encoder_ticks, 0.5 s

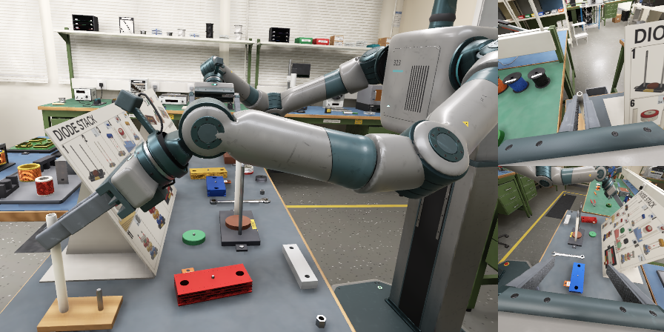R joints 55 38 -34 91 -82 85 -46, 668 -158 195, 7 77 -63, 100 -8 0, 128. L joints 63 28 -35 52 -134 49 -1, 972 381 136, 80 -10 -59, -13 -99 0, 12. Torso joints 682. Camera 820 830 365, -25 -93 -29, -97 24 5
2669,2479,1659,3078,1114,3010,1524,128,2760,2364,1647,2636,519,2602,2035,12,682

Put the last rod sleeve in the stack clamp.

2669,2479,1659,3079,1114,3010,1524,128,2776,2370,1645,2650,520,2627,2045,0,682
